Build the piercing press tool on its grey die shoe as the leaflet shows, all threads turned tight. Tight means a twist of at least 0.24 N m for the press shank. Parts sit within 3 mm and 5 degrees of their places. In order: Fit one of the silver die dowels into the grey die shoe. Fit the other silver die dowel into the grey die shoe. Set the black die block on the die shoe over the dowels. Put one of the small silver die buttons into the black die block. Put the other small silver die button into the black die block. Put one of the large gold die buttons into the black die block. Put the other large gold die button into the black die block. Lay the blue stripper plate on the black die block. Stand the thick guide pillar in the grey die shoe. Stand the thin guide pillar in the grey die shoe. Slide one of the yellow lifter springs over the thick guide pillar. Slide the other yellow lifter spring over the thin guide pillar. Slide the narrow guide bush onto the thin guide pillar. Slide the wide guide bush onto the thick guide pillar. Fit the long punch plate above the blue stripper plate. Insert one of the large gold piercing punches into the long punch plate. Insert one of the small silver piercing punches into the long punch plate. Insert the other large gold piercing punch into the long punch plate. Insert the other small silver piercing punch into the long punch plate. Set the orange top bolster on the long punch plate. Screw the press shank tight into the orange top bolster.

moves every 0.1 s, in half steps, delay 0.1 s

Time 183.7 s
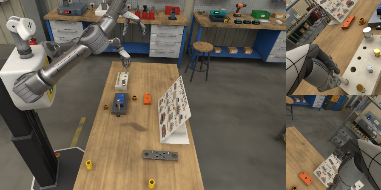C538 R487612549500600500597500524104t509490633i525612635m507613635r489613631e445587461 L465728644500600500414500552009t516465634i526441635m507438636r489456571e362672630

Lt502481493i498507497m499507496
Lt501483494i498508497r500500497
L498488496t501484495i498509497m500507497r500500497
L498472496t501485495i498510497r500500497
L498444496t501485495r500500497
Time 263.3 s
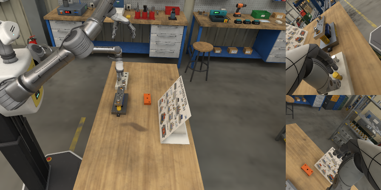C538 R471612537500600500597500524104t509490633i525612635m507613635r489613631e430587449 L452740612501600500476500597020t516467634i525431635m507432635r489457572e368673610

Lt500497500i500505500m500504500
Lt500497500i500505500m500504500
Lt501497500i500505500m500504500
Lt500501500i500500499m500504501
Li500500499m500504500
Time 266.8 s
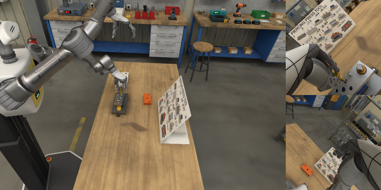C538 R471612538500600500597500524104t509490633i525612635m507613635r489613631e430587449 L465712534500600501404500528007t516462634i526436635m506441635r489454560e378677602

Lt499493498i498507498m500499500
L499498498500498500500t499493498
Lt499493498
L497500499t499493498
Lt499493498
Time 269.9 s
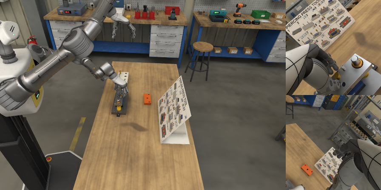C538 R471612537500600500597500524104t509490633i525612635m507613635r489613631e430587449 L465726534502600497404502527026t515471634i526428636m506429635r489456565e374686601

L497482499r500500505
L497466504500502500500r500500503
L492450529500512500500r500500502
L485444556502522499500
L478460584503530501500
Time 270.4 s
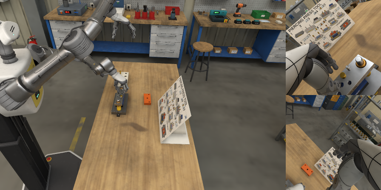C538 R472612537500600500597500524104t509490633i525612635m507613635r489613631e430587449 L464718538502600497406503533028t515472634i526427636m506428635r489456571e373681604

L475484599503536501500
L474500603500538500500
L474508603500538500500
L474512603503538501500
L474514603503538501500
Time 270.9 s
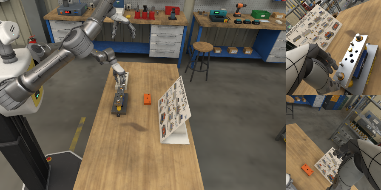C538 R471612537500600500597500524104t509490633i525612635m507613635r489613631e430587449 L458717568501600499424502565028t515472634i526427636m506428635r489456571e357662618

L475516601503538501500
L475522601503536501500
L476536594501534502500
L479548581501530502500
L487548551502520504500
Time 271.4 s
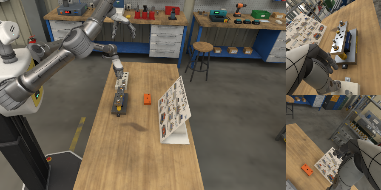C538 R471612537500600500597500524104t509490633i525612635m507613635r489613631e430587449 L452725594501600500448501585028t515472634i526427636m506428635r489456571e354662619

L493538521
L495520504503502501500
hold
hold
hold
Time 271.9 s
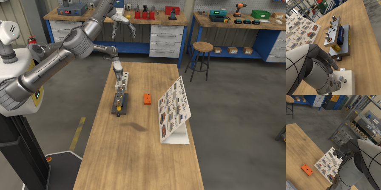C538 R471612537500600500597500524104t509490633i525612635m507613635r489613631e430587448 L451731597501600500452500587028t515472634i526427636m506428635r489456571e355665618

L498508496t500498500i500502499m500501500
L500518496t500495499i499504499m500502499
L500528496t500499500i500501500m500501500
L498534496e514516491
L498530496500500500500i500499500
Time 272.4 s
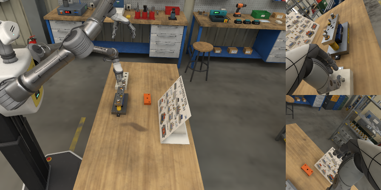C538 R471612537500600500597500524104t509490633i525612635m507613635r489613631e430587449 L451736597500600500451500587024t515469634i526429635m506429635r489456571e356667617

L498518496
L496510497
hold
hold
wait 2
Lt500498500i500501500m500501500
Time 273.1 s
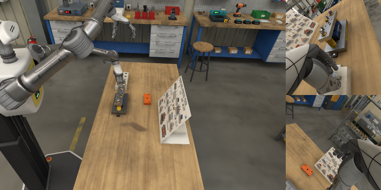C538 R471612537500600500597500524104t509490633i525612635m507613635r489613631e430587448 L451740597500600500451500587025t515470634i526429635m506429635r489456571e357669616

Lt501495500i500504500m500505500
hold
Lt501495500i500505500m500505500
Lt501496500i500505500m500505500
Lt501496500i500505500m500505500
Lt501496500i500505500m500505500
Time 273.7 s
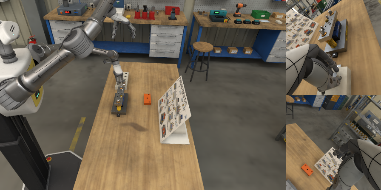C538 R471612537500600500597500524104t509490633i525612635m507613635r489613631e430587449 L451740597500600500451500587010t516463634i526436635m506437635r489456571e357669616

Lt501496500i500505500m500505500
Lt500500499i500501500m501500500
Lt500495498i499502499m500501499
Lt501490497i499503498m500503498r500500497
Lt501488497i499505498m499505498
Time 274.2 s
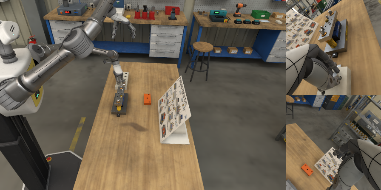C538 R471612537500600500597500524104t509490633i525612635m507613635r489613631e430587449 L451740597500600500451500587006t517461634i526438635m507439635r489456570e357669616

L499494498t501490497m500505497r500500497
L498482496t501490497i499507498m500506497r500500497
L498464496t501491497m500505498r500500497
L498438496t501491497r500500497
L499414494t501490497i498506498r500499497
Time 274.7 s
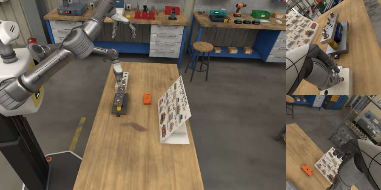C538 R471612537500600500597500524104t509490633i525612635m507613635r489613631e430587448 L451733596500600500452500587004t517460634i526438635m507440635r489456565e356666617

L502400486500496500500t501490497r500499497
L506400471501492502500e503454507
L511412448501486502500t501490497m500504498r500499498e509458505
L517426430498480501500t501490497r500499498e513470500
L520446413498476501500t501490497r500499498
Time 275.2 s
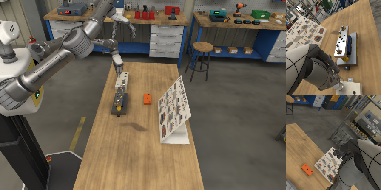C538 R471612537500600500597500524104t509490633i525612635m507613635r489613631e430587448 L454710587499600501443499582005t517460634i526438636m507440635r489454561e356654620

L525462404499474498500t501490497r500499499
L525478399499474498500t501490497
L526486397499472498500t501490497
L526494397500470500500t500490497
L526502397499472498500t500490497
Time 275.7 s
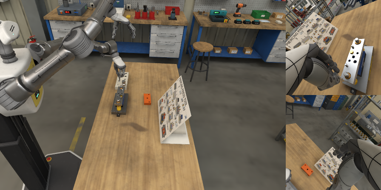C538 R471612537500600500597500524104t509490633i525612635m507613635r489613631e430587449 L461704561499600501424499565005t517460634i526438636m507440635r489454560e364656616

L523520405499474498500t500490497
L518534418499478498500t500490497
L510538446499486498500t500490497
L502534477t500490497
L498520492502498499500t500490497
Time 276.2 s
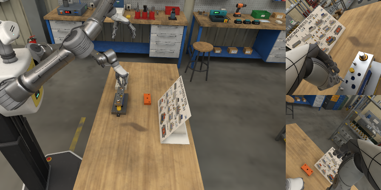C538 R472612537500600500597500524104t509490633i525612635m507613635r489613631e430587449 L465711544500600500415500552005t517460634i526438636m507440635r489454560e373666610

Lt500490497
L498498496t500490497
Lt500490497
L499500498499500498500t500490497
L497504499496500497500t500490497
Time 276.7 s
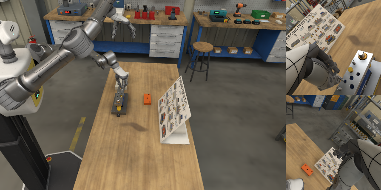C538 R471612537500600500597500524104t509490633i525612635m507613635r489613631e430587449 L465712544500600500414500552005t517460634i526438636m507440635r489454560e373666609

L496510502494500496500t500490497
L496520500494500496500t500490497
L496528500t500490497
L499536498t500490497
L498542496t500490497
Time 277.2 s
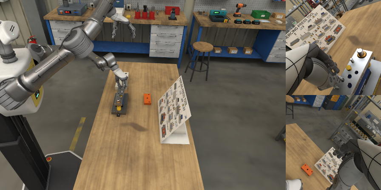C538 R471612537500600500597500524104t509490633i525612635m507613635r489613631e430587449 L465719544502600496414504552005t517460634i526438636m507440635r489454560e370671609

L498540496t500490497
L497532499t500490497
Lt500490497
L498502496t500490497
Lt500490497m500503499
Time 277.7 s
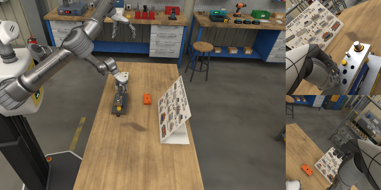C538 R471612537500600500597500524104t509490633i525612635m507613635r489613631e430587449 L465726544502600497414504552005t517460634i526438636m507440635r489454560e369675608

Lt500490497
Lt500493498i499505498
Lt500498499i500502499m500501499
Lt500501500i500499500m500500499
Lm500499500
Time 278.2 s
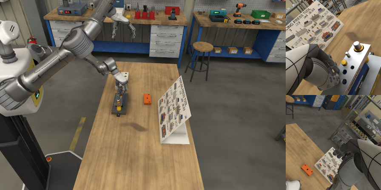C538 R471612537500600500597500524104t509490633i525612635m507613635r489613631e430587449 L465726544502600497414503552006t517461634i526437636m507439635r489454560e369675608

Lt500501500i499499500
Lt500501500i500499500m500499500
Lt499504500i500497500m500497500
Lt499508500i500493500m500491500r500501503
Lt498513500i500491500m500488500r500501506
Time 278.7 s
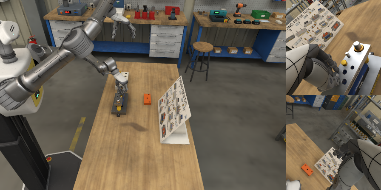C538 R471612537500600500597500524104t509490633i525612635m507613635r489613631e430587449 L465726544502600497414504551013t516464634i526433636m507435635r489454561e369675608

Lt498513500i500494500m500492500r500501506
L497496499t498510500m500497500r500501506
L497484499t499507500r500502505
L499470503t500501501e505476506
L496454524t501496501r500501502
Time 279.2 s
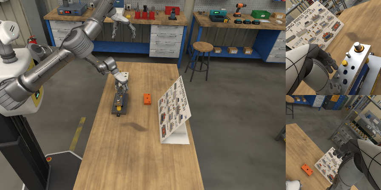C538 R471612537500600500597500524104t509490633i525612635m507613635r489613631e430587449 L465723545502600497414504551034t514477634i526427636m507427635r489457570e369673609

L491446551t501494500
L486462576
L484484595501500502500
L483504602t500499500
L486512600
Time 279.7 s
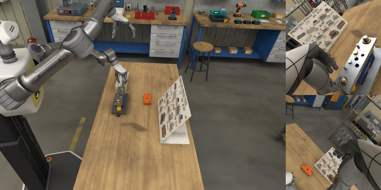C538 R471612537500600500597500524104t509490633i525612635m507613635r489613631e430587449 L462716566502600497414503552028t515472634i526427636m507427635r489457571e360662617

L485516598503500501500
L484516596
L483516597
L483518599503500501500
L483516599
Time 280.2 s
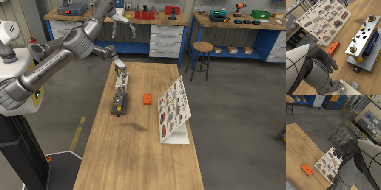C538 R471612537500600500597500524104t509490633i525612635m507613635r489613631e430587448 L458721593501600498414502552028t515471634i526427636m507427635r489457571e351658620

L485516598
L485516598
L485516598503500501500
L483518597504500503500e518506496
L484516596
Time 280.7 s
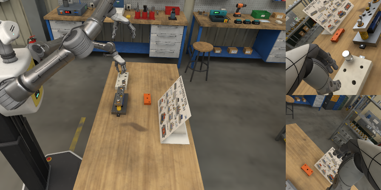C538 R471612537500600500597500524104t509490633i525612635m507613635r489613631e430587448 L455727620501600499415501552028t515471634i526427636m507427635r489457571e350659621

L485514594
L486514587503498501500
L489510565
L492504539
L494500516503500501500
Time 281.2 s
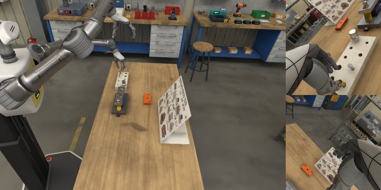C538 R471612537500600500597500524104t509490633i525612635m507613635r489613631e430587448 L452731641500600499414500551028t515471634i526427636m507427635r489457571e355662618

hold
hold
hold
L499506498
L499516498
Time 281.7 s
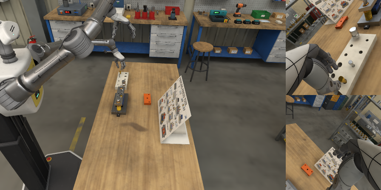C538 R471612537500600500597500524104t509490633i525612635m507613635r489613631e430587448 L452731642500600500414500551028t515471634i526427636m507427635r489457571e356663618

L498526496
L498532496
L497528495
L496518497
L498508496
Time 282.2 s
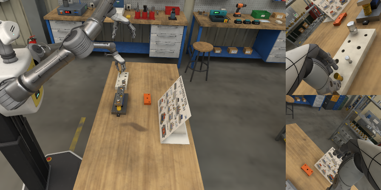C538 R471612537500600500597500524104t509490633i525612635m507613635r489613631e430587448 L452739642500600500414500551028t515471634i526427636m507427635r489457571e357667617

hold
hold
L496496497
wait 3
L496496495
hold
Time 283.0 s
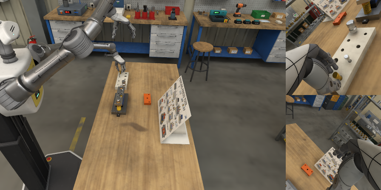C538 R471612537500600500597500524104t509490633i525612635m507613635r489613631e430587448 L452739642500600500414500551028t515471634i526427636m507427635r489457571e357667616

hold
L498496496
hold
Lt500497500i500505500m500503500
Lt501496500i500506500m500505500
Lt501496500i500506500
Lt501496500i500506499m500505500
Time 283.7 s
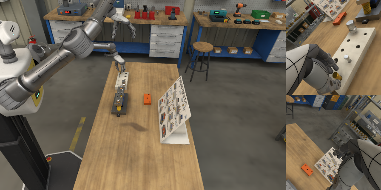C538 R471612537500600500597500524104t509490633i525612635m507613635r489613631e430587448 L452739642500600500414500551021t515468634i526432636m507431635r489457571e357667616

Li500506499m500505500
Lt500497500i500506500m500505500
Lt501497500m500505500
Lt500501500i499500500m500505500
Lt500498499i499502499m500501499
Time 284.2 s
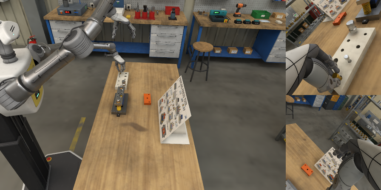C538 R471612537500600500597500524104t509490633i525612635m507613635r489613631e430587448 L452739642500600500414500551011t516465634i526439636m507437636r489457571e357667616

Lt501493498i499504498m500501498r500500499
Lt501490498m500501499r500500497
Lt501492498i499504499m500503499
L498486496t500493498r500500497
L498472496t500494498r500500497
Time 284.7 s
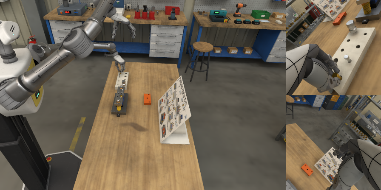C538 R471612537500600500597500524104t509490633i525612635m507613635r489613631e430587448 L452739642500600500414500551009t516464634i526439635m507437635r489457568e357667617

L498444496t500493498i499505498r500500497e501474506
L497414495t500493498r500500497e494458512
L497396484500502500500t500492498m500504498r500499497e491448513
L498392468500506500500t500491498r500499497
L503404445500512500500t500490497i499506498m499505498
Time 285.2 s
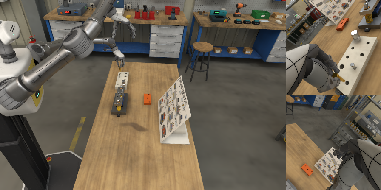C538 R471612537500600500597500524104t509490633i525612635m507613635r489613631e430587448 L452723641500600501415499552009t516464634i526439635m507438635r489456564e353658620

L505424422500518500500t500490497r500499498
L507444403498522501500t500490497
L506464393498526501500t500491497r500499499
L506480388497526499500t500491497r500498499e516496497
L507490386497526499500t500491497
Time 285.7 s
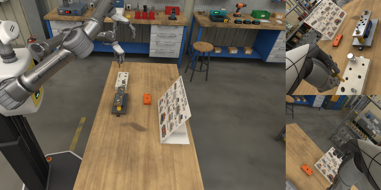C538 R472612537500600500597500524104t509490633i525612635m507613635r489613631e430587448 L453705617500600501426499567008t516463634i526440635m506438635r489455561e351650621

L507492386498526501500t500491497
L508494383498526501500t500491497
L506492384500526500500t500491497
L507492386500526500500t499491497
L507492386497526499500t499491497e547512482
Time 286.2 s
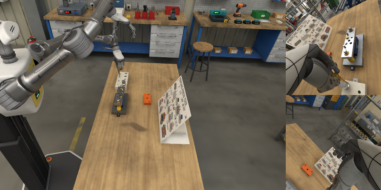C538 R471612537500600500597500524104t509490633i525612635m507613635r489613631e430587449 L456704587500600501444499583008t516463633i526440635m506438635r489453560e358652619

L507492386497526499500t499491497
L505494386500526500500t499491497
L507498386500526500500t499491498
L507510390498526501500t499491498
L506528397498524501500t499491497
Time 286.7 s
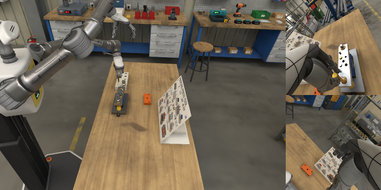C538 R471612537500600500597500524104t509490633i525612635m507613635r489613631e430587449 L458703558500600501465499594008t516464634i526440635m506438635r489453560e372656612

L502538421500518500500t499490497e543526470
L501538455t499490497
L498526483499504498500t499491497
L496512497t499491497
Lt499491497
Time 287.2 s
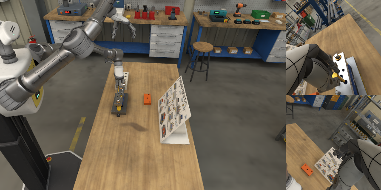C538 R471612537500600500597500524104t509490633i525612635m507613635r489613631e430587449 L459712544500600500476500597008t516463634i526440635m506438635r489453560e378661608

Lt499491497
Lt498491497
Lt498491498
L498498496t498491498
Lt498491497
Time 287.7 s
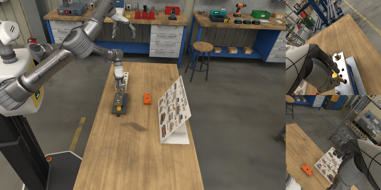C538 R472612537500600500597500524104t509490633i525612635m507613635r489613631e430587449 L459712544500600500476500597008t516464634i526440635m506438635r489453560e377661608

L499498498t498490497
Lt498490497
Lt498491497
L498498496t498491497
L498500496t498491497
L497508495t498491497
